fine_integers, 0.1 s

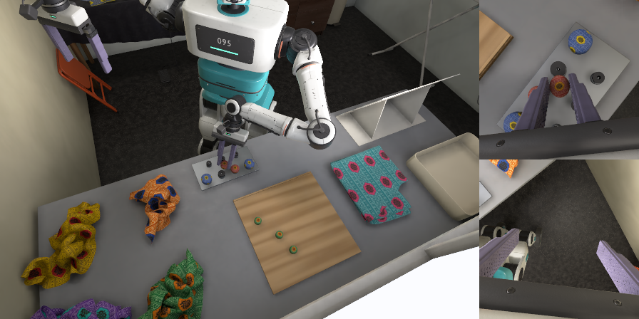R 385 -356 424, 0 0 -100, 0 -100 0, 128. L 372 86 62, 41 -1 -91, -2 -100 0, 32. Base. Camera 858 283 954, -50 -14 -85, -34 94 5
38504,-35596,42427,31412,-9,1,12800,37159,8588,6197,30641,-348,6530,3218,0,0,0

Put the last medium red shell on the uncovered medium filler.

38497,-35592,42418,31416,-10,-1,12800,37796,8602,6151,30619,-357,6517,3124,3,-1,1
